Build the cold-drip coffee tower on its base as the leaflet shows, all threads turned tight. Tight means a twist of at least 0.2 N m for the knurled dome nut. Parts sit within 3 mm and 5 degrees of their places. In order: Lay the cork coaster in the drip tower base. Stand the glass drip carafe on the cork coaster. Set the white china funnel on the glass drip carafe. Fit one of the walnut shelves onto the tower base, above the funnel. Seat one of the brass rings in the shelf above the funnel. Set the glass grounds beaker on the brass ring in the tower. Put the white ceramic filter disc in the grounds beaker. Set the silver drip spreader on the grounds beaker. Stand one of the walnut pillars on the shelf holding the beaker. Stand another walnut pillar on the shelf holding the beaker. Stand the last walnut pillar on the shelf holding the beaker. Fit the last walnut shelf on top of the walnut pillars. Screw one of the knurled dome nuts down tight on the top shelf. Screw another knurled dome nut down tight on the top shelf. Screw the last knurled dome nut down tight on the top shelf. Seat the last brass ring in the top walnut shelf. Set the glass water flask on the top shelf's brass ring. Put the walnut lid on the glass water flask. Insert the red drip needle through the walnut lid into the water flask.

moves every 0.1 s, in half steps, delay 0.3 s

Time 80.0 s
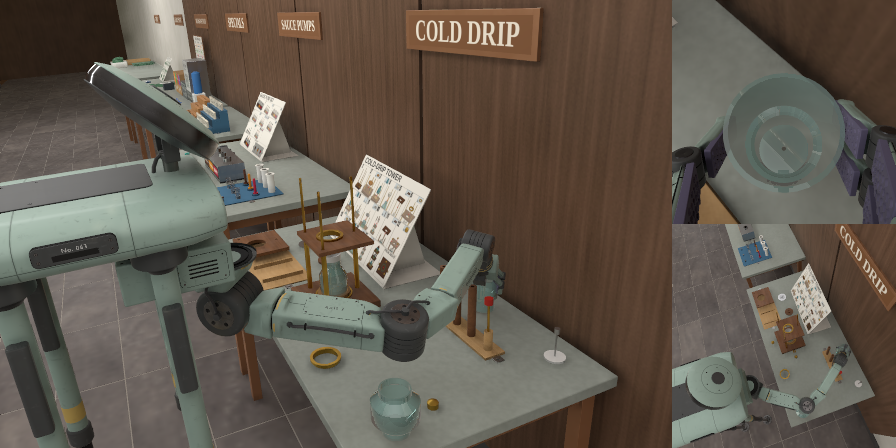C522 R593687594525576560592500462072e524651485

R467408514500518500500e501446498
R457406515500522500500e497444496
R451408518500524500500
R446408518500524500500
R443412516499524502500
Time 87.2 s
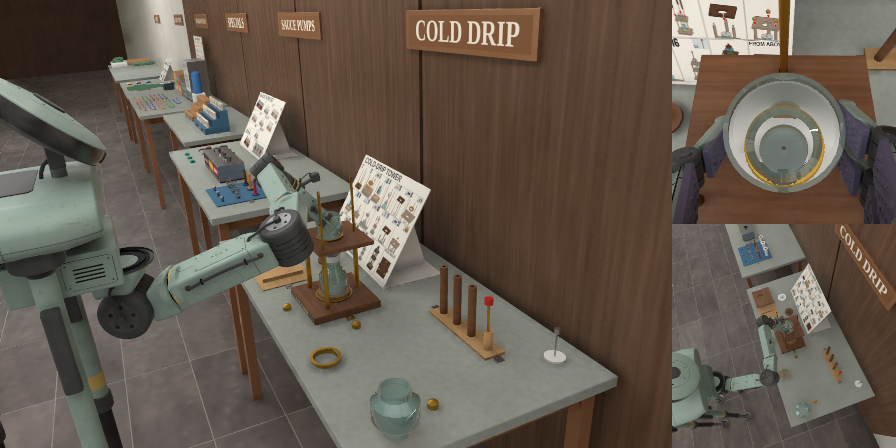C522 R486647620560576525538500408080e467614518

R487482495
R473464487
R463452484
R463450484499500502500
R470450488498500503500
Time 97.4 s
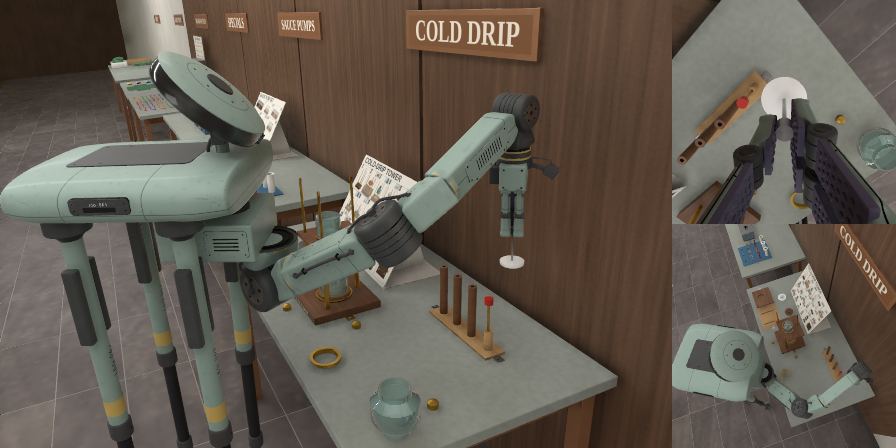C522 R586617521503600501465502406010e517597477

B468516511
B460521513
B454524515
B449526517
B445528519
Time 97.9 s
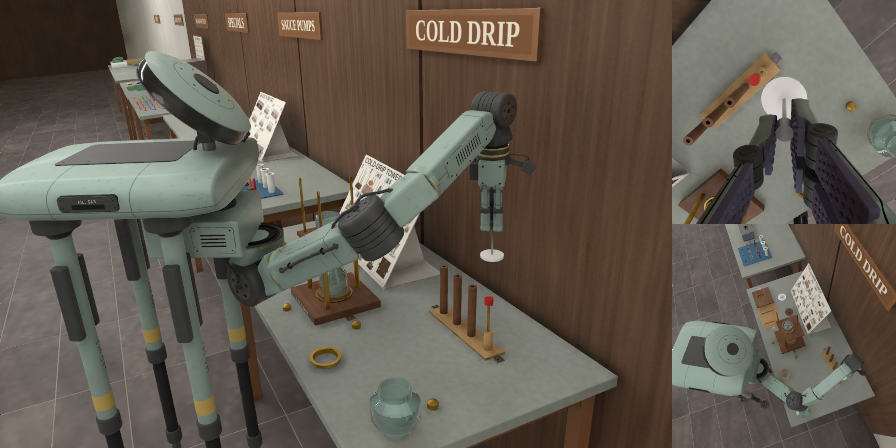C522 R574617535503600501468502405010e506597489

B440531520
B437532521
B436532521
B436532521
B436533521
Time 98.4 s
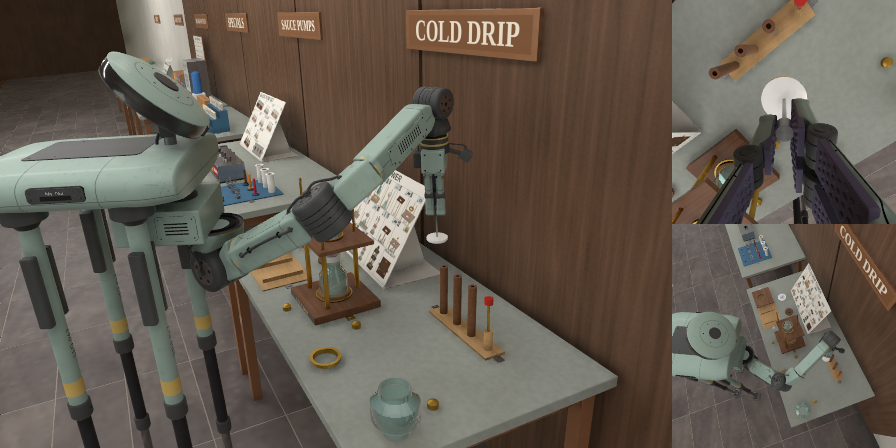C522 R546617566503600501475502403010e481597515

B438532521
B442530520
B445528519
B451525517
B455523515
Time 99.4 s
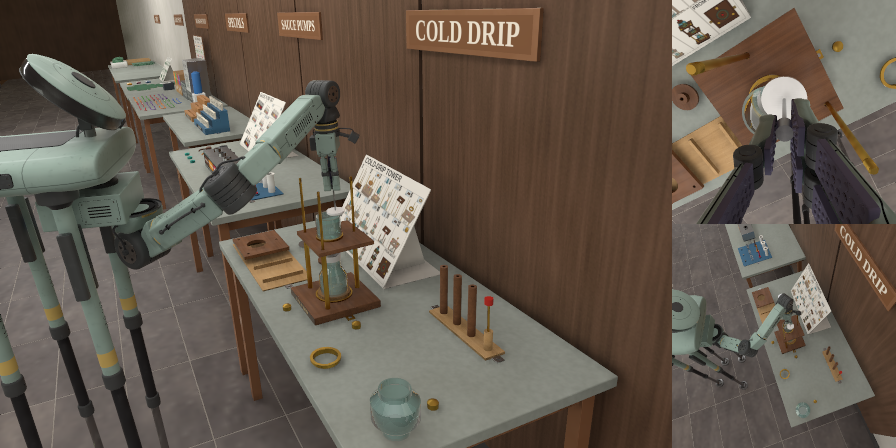C522 R488616618503600501487501401010e431597559

hold
hold
hold
hold
hold
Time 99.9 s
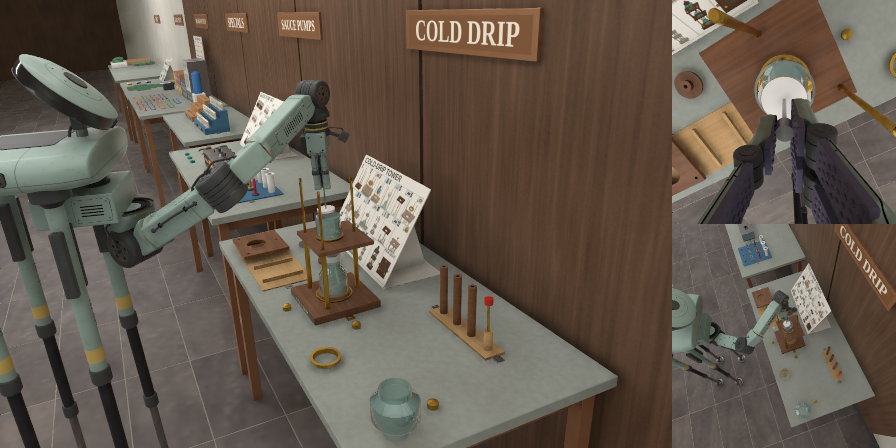C522 R485617620503600501488502401010e428597561

hold
R506508501498500502500
R510514502495502503500
R508514502497502503500
hold
hold
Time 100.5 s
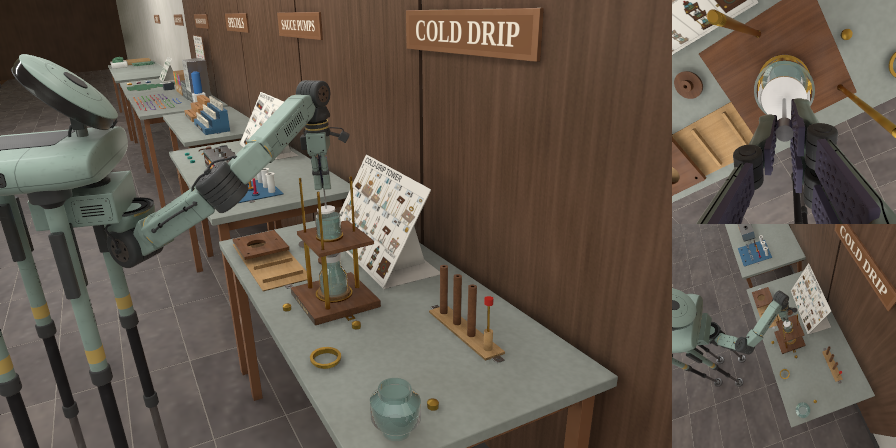C522 R485618620502600500488500401010e428597563

R500498500
hold
R500502500
R500508500
R500528500500500502500
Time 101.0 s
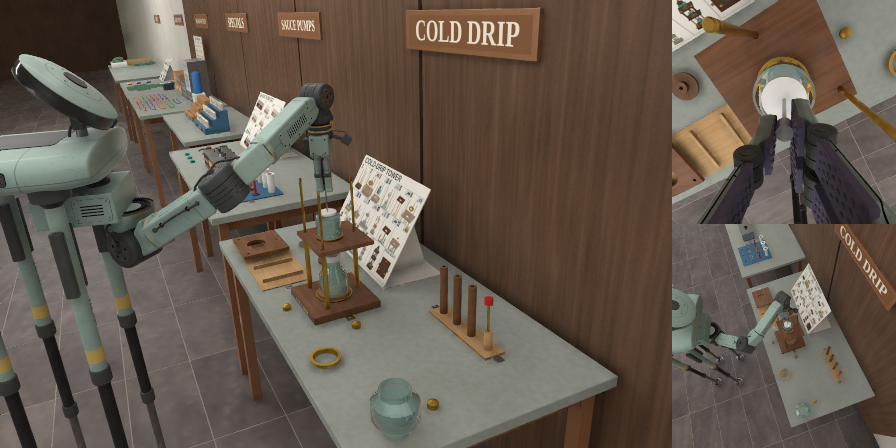C522 R486619620501600500487500401010e429598563

R500550500
R500562498
R500560500
R500544500
R500528500
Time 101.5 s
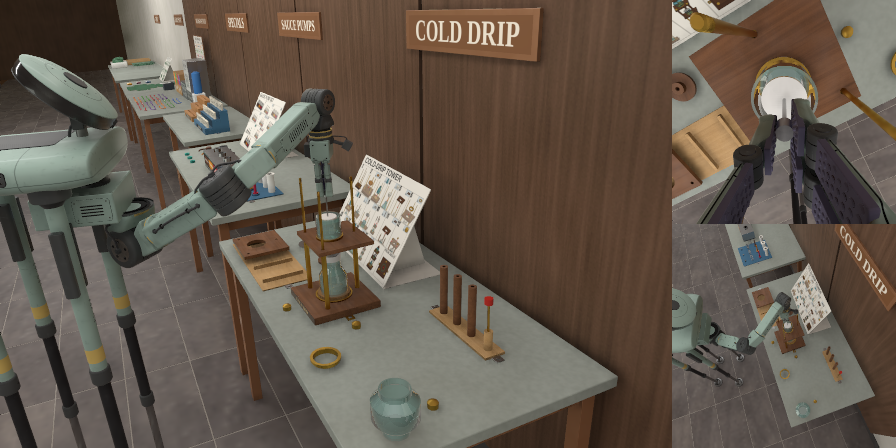C522 R486626620500600499487499401010e430602560

R500518500
R500514500
R500508500
hold
hold
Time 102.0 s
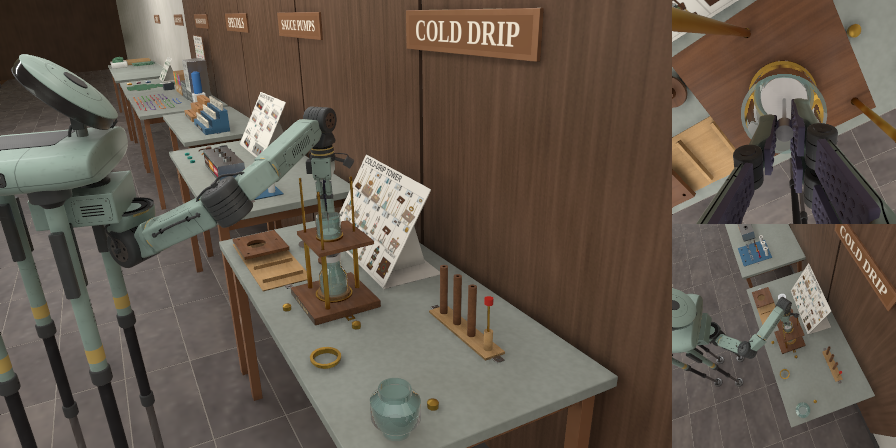C522 R486636620500600499487499401010e430606557

R500518500
R500538500
R502544500
R502534502
R500518502
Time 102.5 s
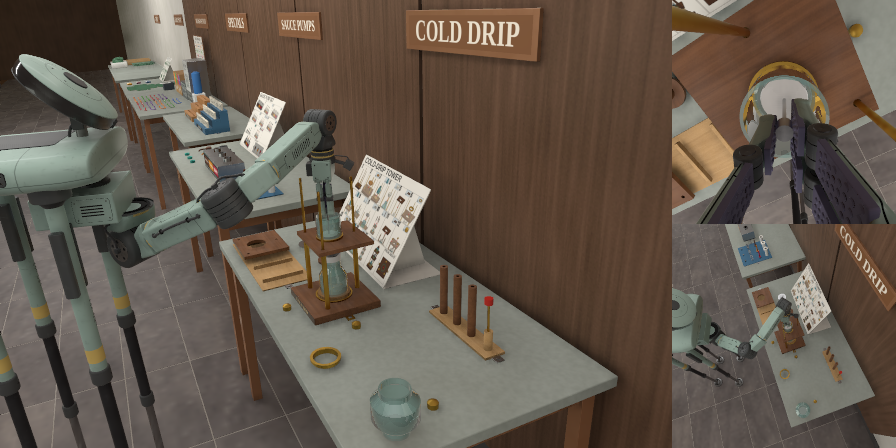C522 R486639620500600499487499401010e430607556

hold
hold
R500500500500500500510
R500500500500500500507
hold
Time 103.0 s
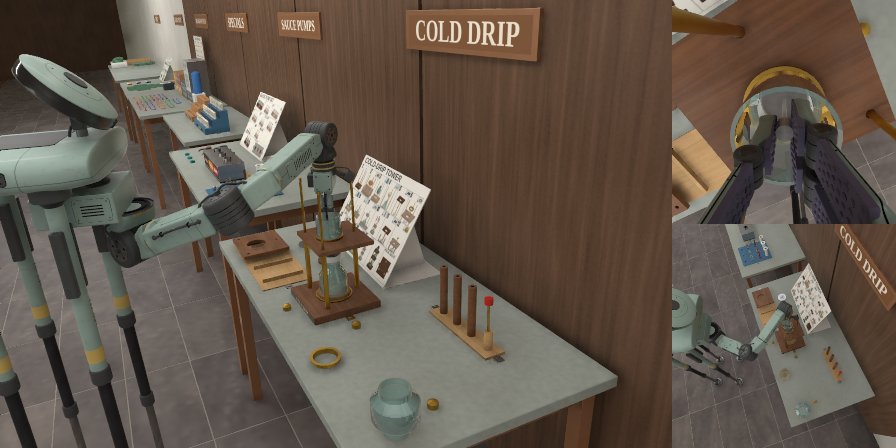C522 R486645621500600499487499401010e431609555

hold
R500496500
R500478500
R499456504
R496444518498500500500
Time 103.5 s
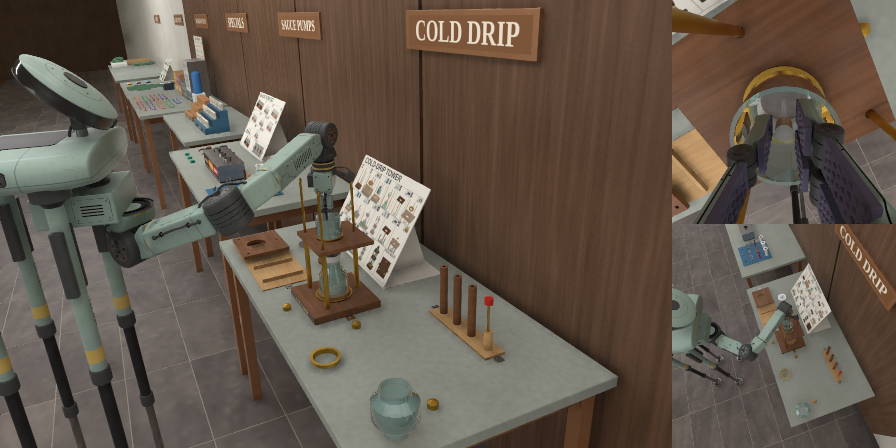C522 R486644621500600499487499401018e431609555

R494448538
R488468563494500501500
R486488585491500502500
R483508599491500502500
R480520600492500500500
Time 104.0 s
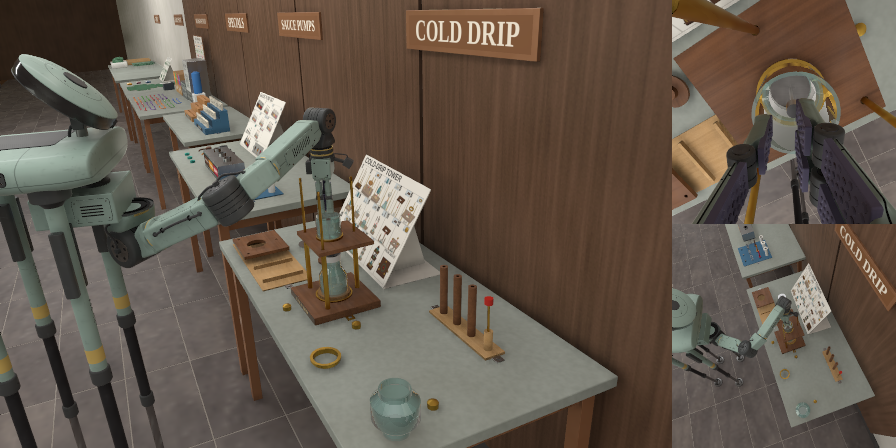C522 R485633626500600498487498401018e432603563

R478530602492500498500
R478534600492500498500
R480538600492500498500
R480540600494500499522
R478542600494500499500
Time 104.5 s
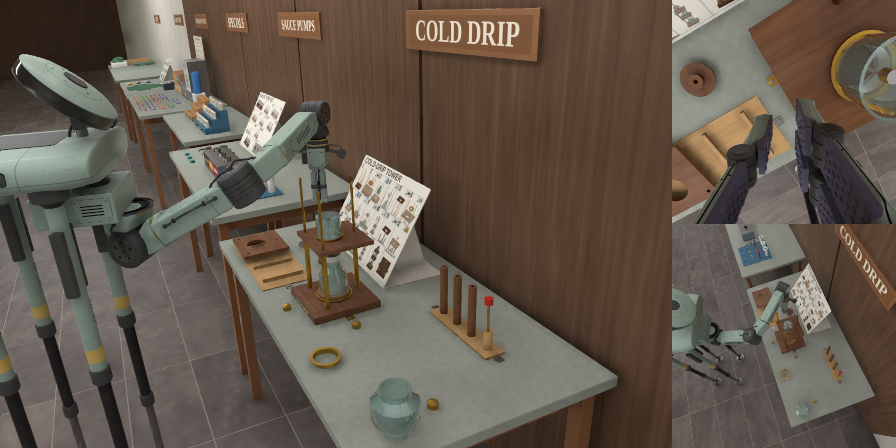C522 R480637651499600490487490401018e437602585

R477542597494500499500
R479544598497500497500
R479546596499500496500
R480550594
R480556592
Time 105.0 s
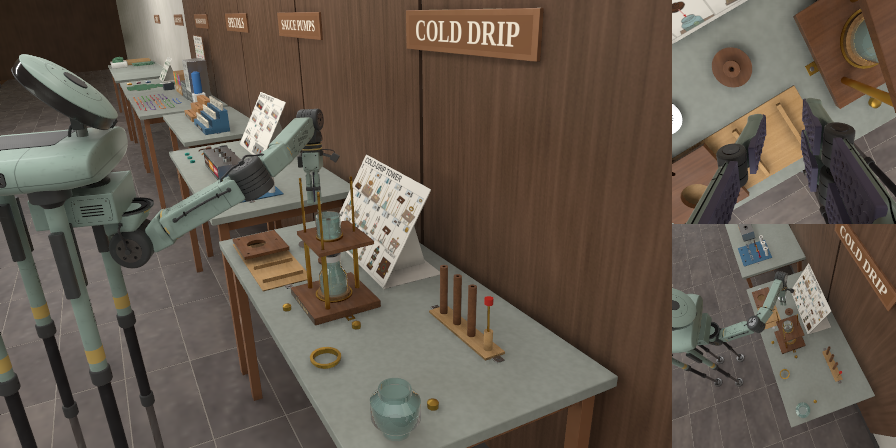C522 R475648677500599484487484402036e438607609

R481564586502500498500
R482568582506500499500
R483574576508500500500
R482580574513500499500
R483584570515500499500
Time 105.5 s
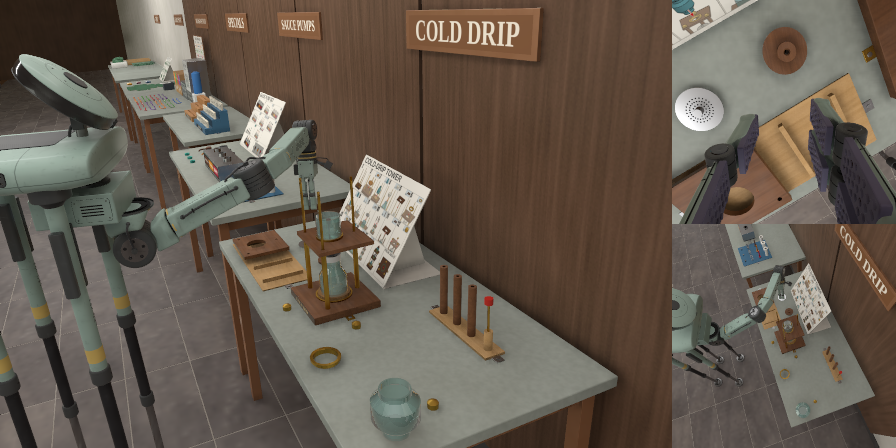C522 R470663701501599483487484402040e435616630

R482586564514498501500
R486580556514498501500
R487574550512500501500
R492556535510500500500
R493540523508500500500
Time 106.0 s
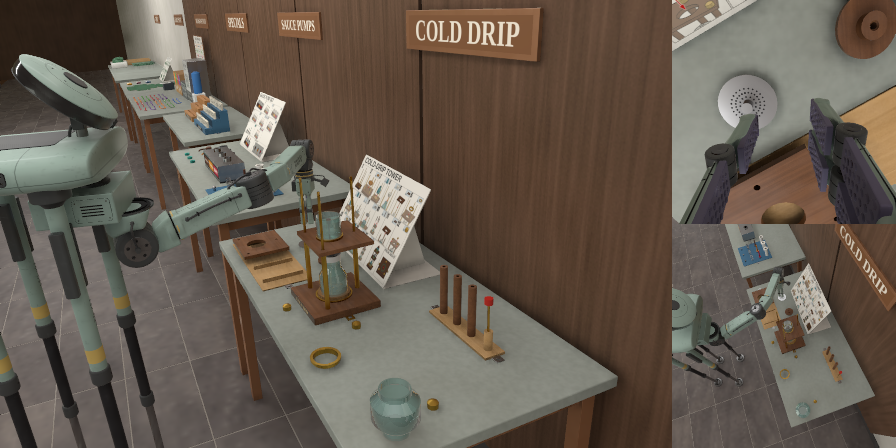C522 R465684719500600493487493401040e433628639

R497520512
hold
hold
hold
hold
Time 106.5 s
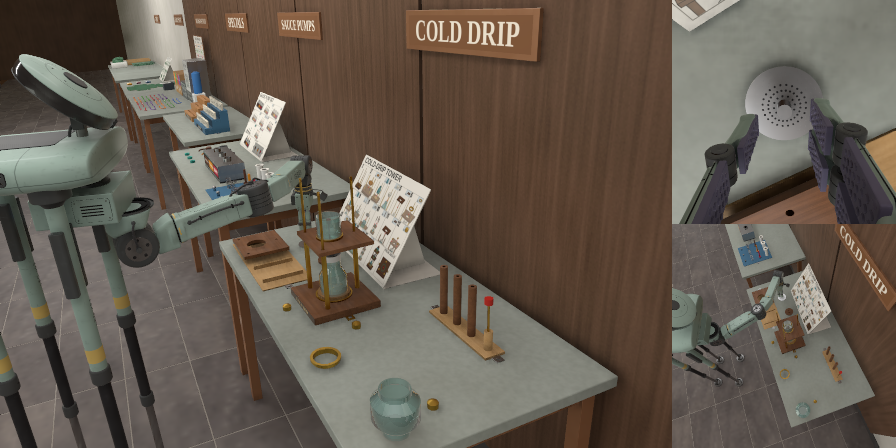C522 R463695727500600499487499401040e433633642

R500522498
R500542498
R501550496
R500542498
R500524498
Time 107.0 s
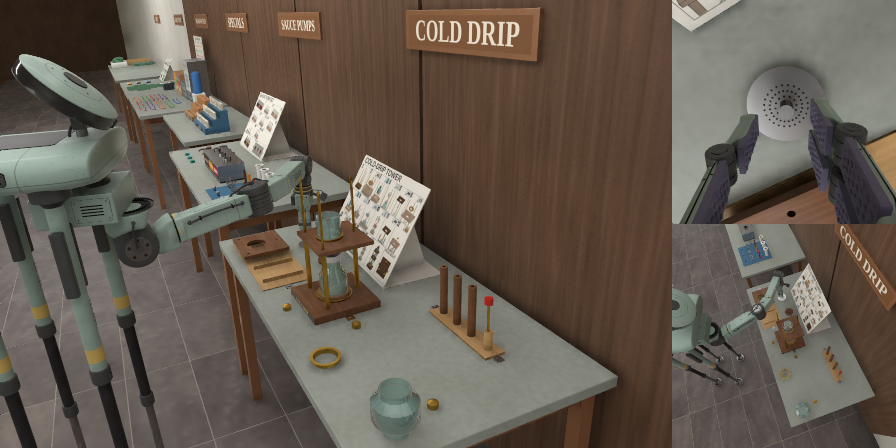C522 R463698726500600500487500401040e433635641

R500508500
hold
R500500500500500500467
hold
hold
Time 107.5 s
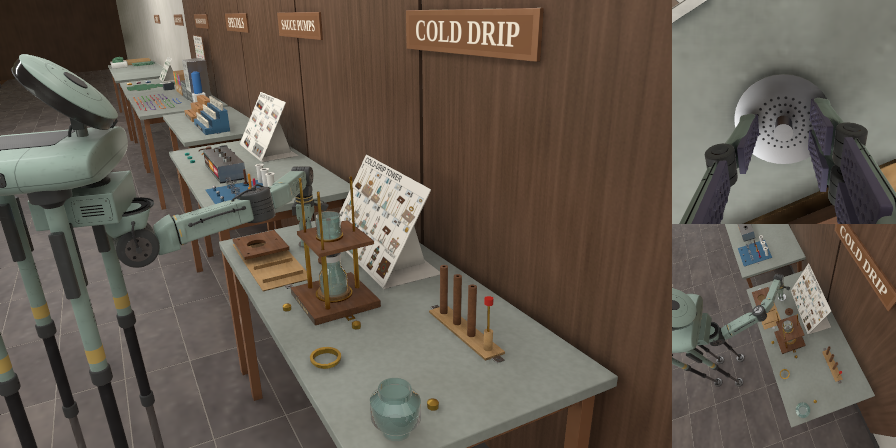C522 R463705726500600500487500401040e434638641

hold
hold
hold
hold
hold
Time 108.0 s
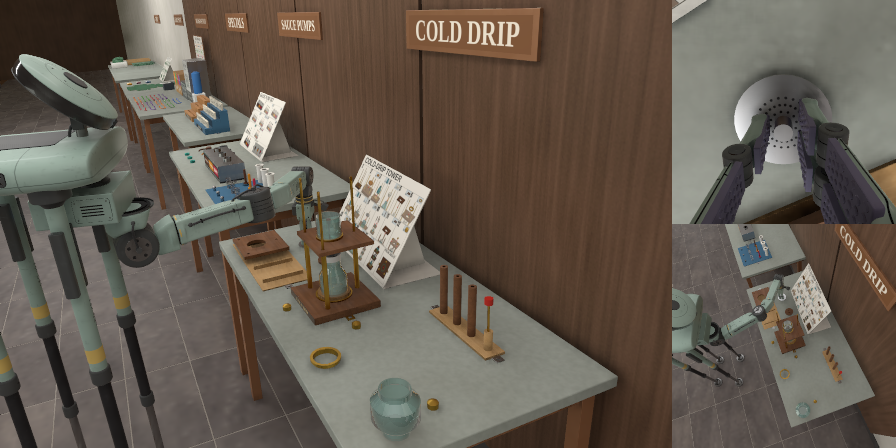C522 R463705726500600500487500401013e434638641

R500496500
R500478500
R500458500
R500450500
R500456500
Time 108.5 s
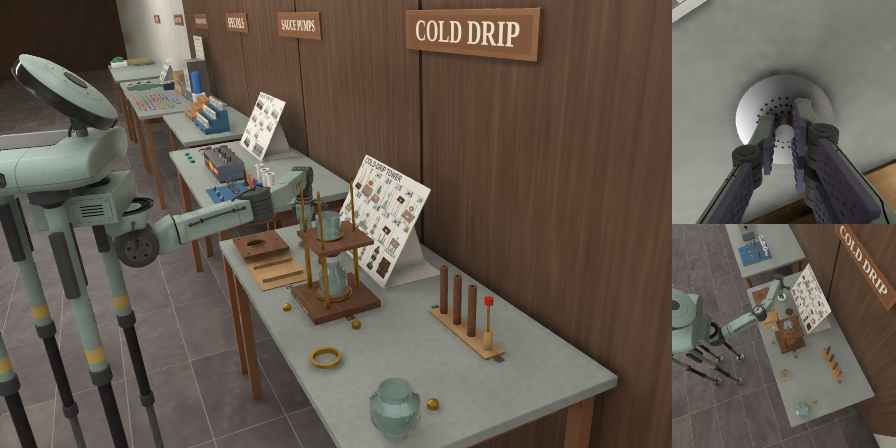C522 R463704726500600500487500401012e434637641

R500476500
hold
hold
hold
R504476493
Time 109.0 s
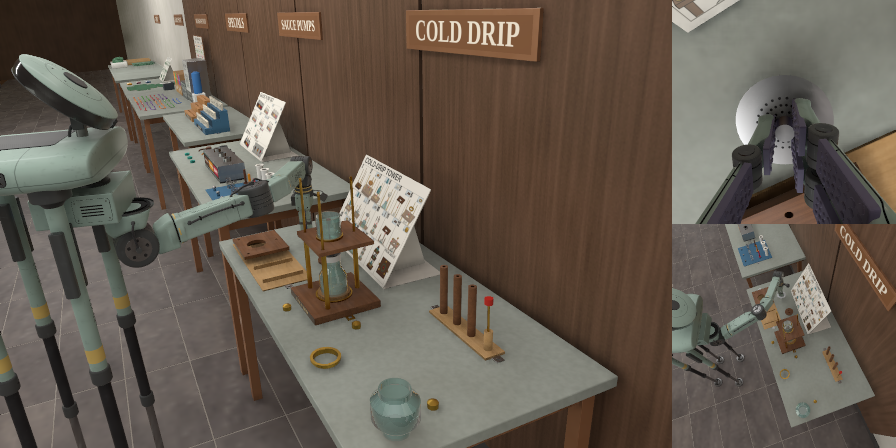C522 R463695726500600500487500401012e433633641

R508450481
R515422470498500502500
R518412463
R520404455496500501500
R519404449
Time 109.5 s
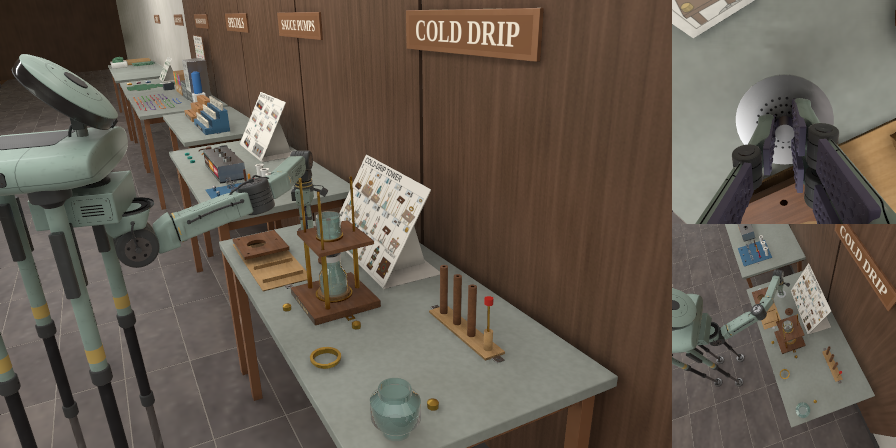C522 R465686723500600499487499401012e434628638

R521404443496500499500
R520410435
R518420426e513464441
R518426416
R520436408502502500500
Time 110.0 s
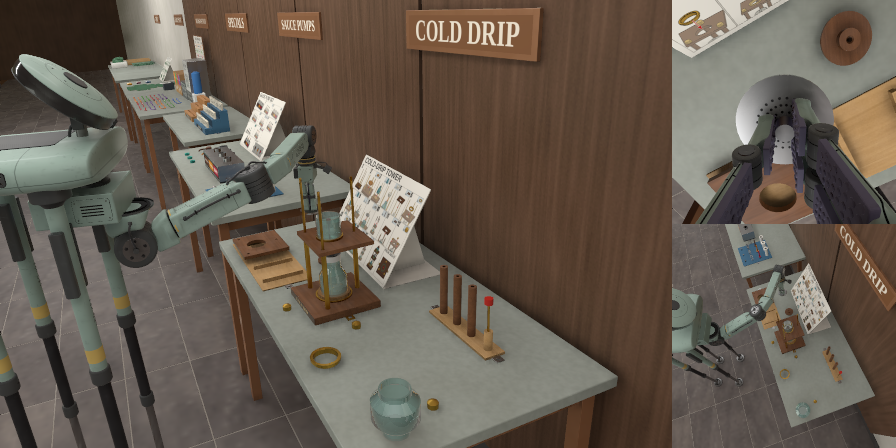C522 R470661709500600497487497401012e436616628

R521444404
R522452400503500503500
R522456398
R522458396502500502500
R522460396
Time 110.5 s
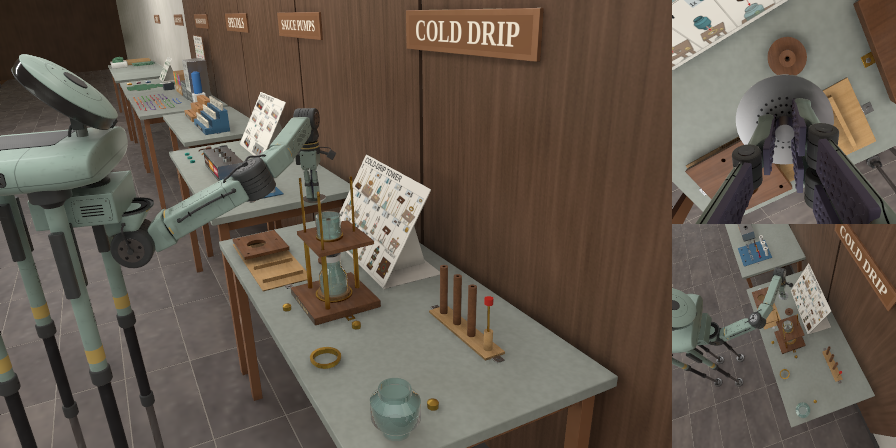C522 R475645685501600499487499401012e439607606

R522462398
R523462394500500500500
R523464394
R521470394
R521478392500500502500
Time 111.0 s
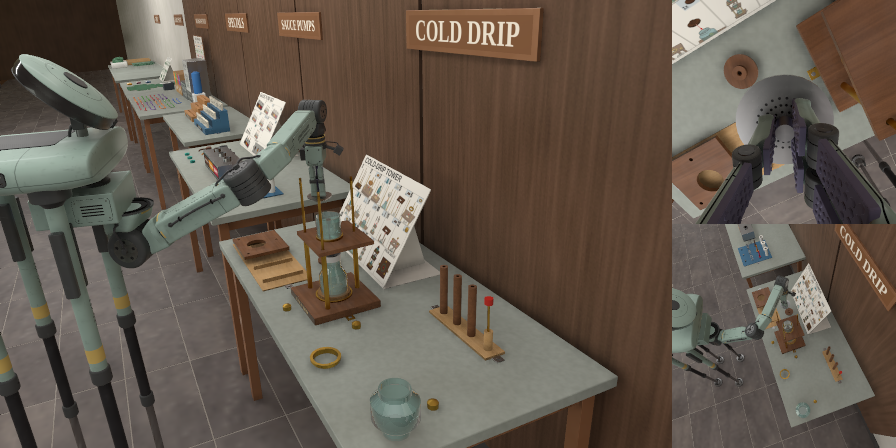C522 R481634658500600500487500401012e437603584

R517486391
R513498401e482514431
R509510410500498500500e483518435
R506520434
R502522462
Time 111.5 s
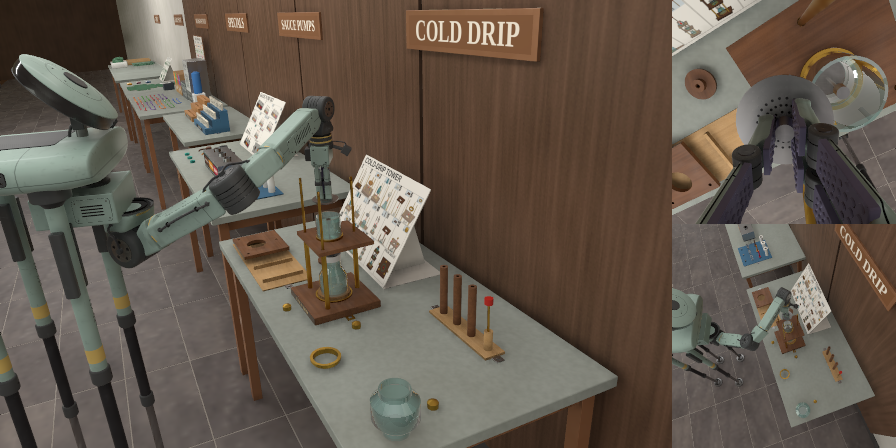C522 R486630628500600501487501401012e432602565

R499516485
hold
hold
R500498500
hold
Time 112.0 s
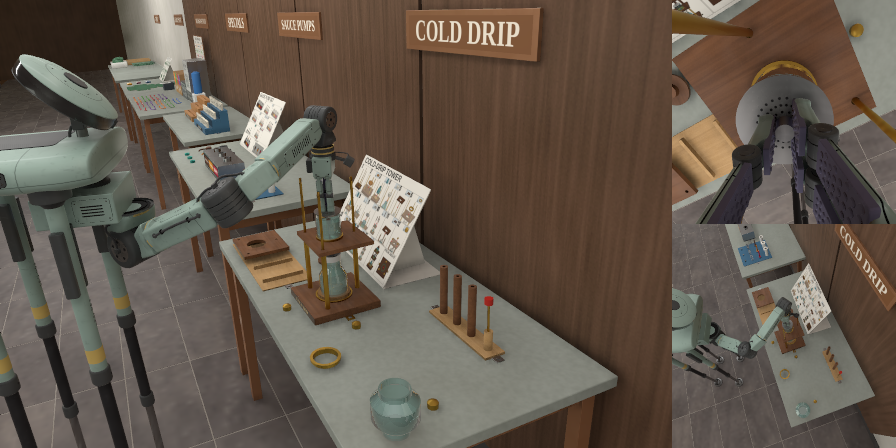C522 R486634620500600501488501401012e430605557

R500502500
R500506500498500500500
R500508500
R502510502
R502512502
R502510502
R500506500
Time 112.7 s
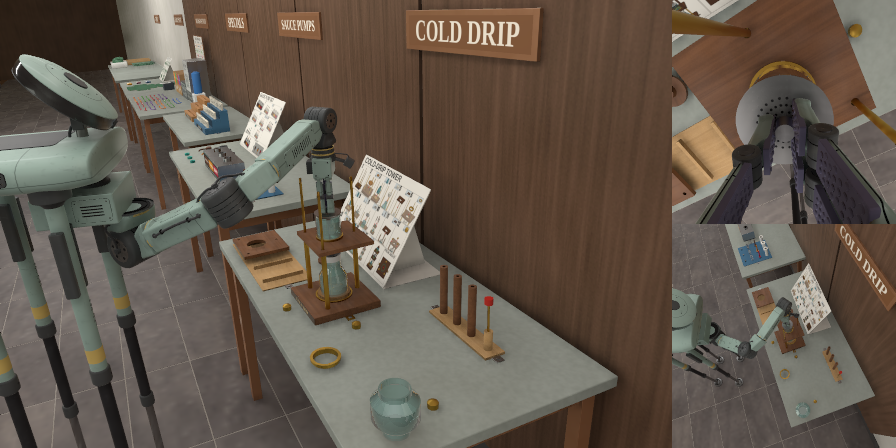C522 R486635620500600500488500401012e430606557

hold
hold
hold
R500500500500500502516
hold
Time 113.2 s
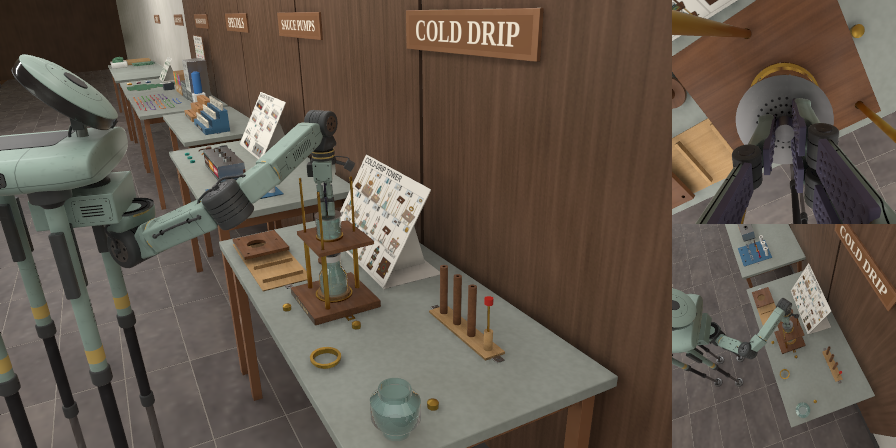C522 R486637621500600500488500401012e431606557

hold
hold
hold
hold
R500490500
R500470500
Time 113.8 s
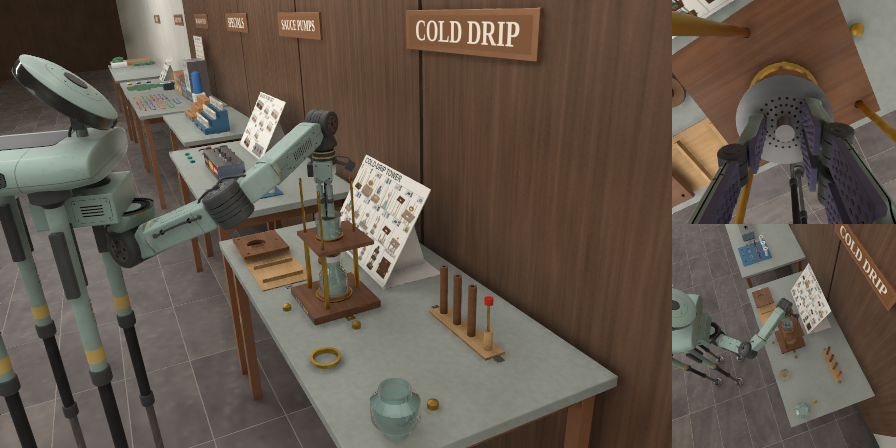C522 R486637621499600500488500401028e431606557

R503456503500500498522
R507460508499500496500
R508474510
R505488505
hold
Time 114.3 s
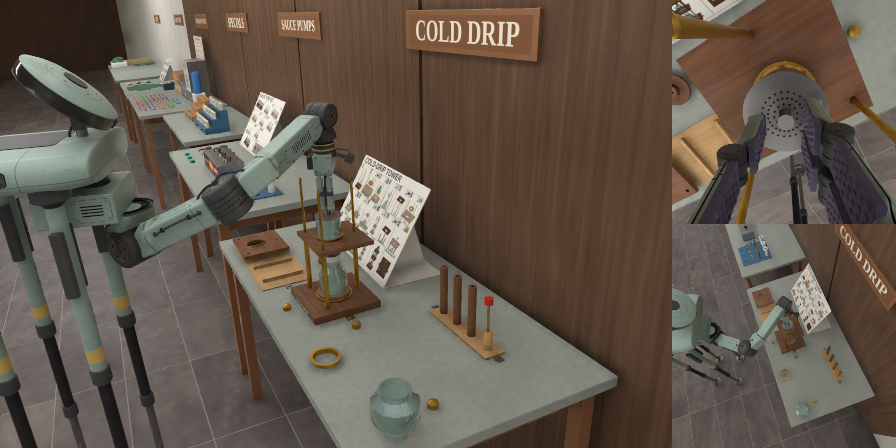C522 R487630621500600500488500401032e430603560

hold
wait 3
B501499501
B501495503
B502489507
B502483510
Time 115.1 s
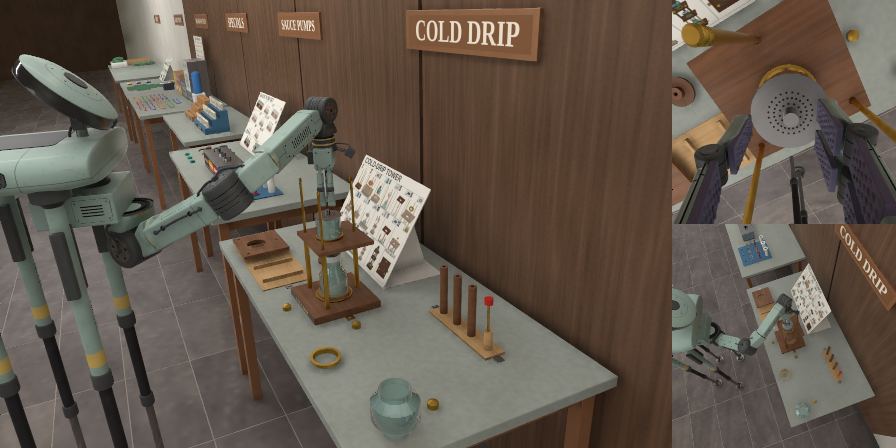C522 R488628622501600499488499401050e431602561

B503477514
B504473517
B506468520
B506465522
B507462524
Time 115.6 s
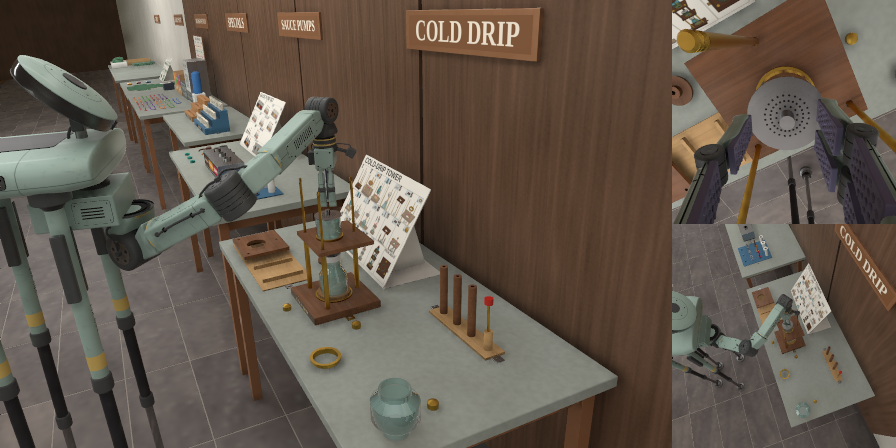C522 R488628621501600499491499400050e434602557

B507459526
B508457527
B507457527
B507457527
B507458527
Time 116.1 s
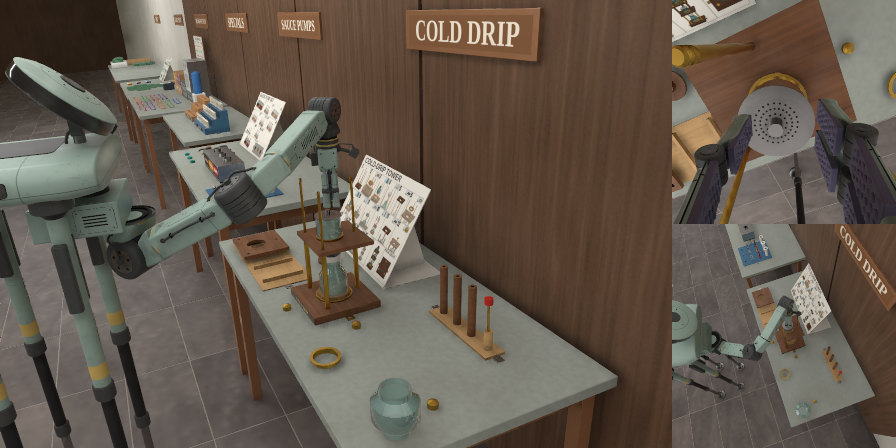C522 R491628618501600499500499400050e442602550

B507459526
B507461525
B506465522
B506468520
B505472517
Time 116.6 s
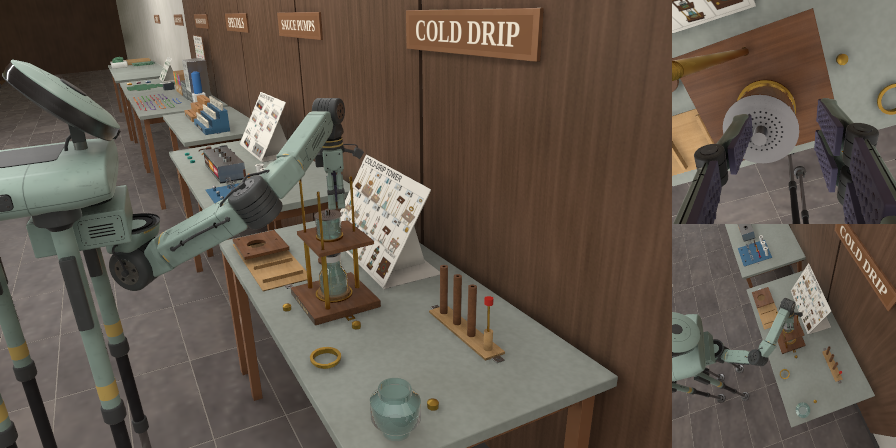C522 R494628614501600499509499400050e452602542

B504478514
R499500502 B502484511
B502489508
B501494503
hold
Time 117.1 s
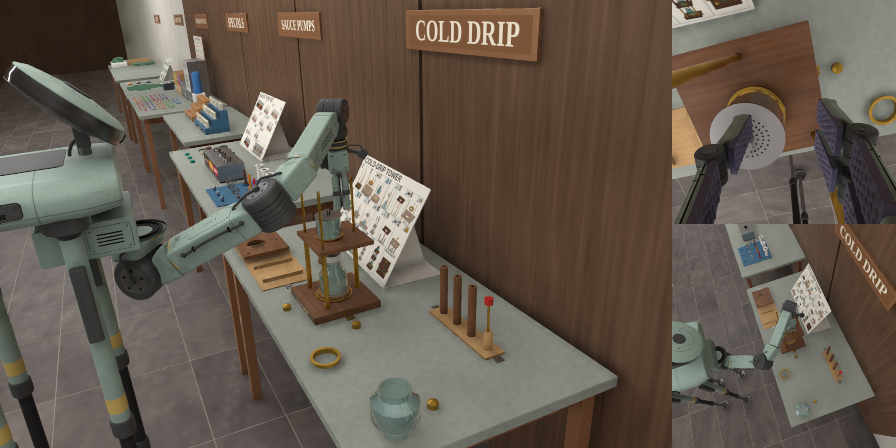C522 R496628612501600500516499401050e458602538

hold
hold
hold
R516510491502500492500
R536520481504500484500
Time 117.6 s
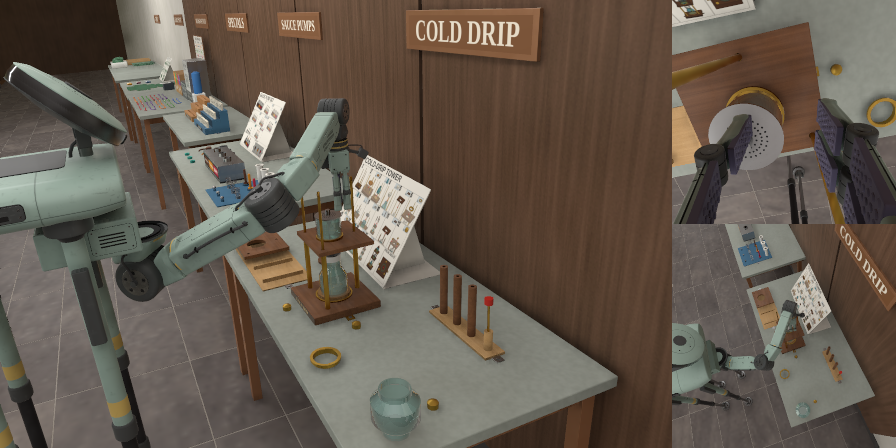C522 R496628612501600500517499401050e459602538

R552532472505500475500
R564540467506500469500
R569546465508500465500
R573552463509502464500
R572552465509502464500
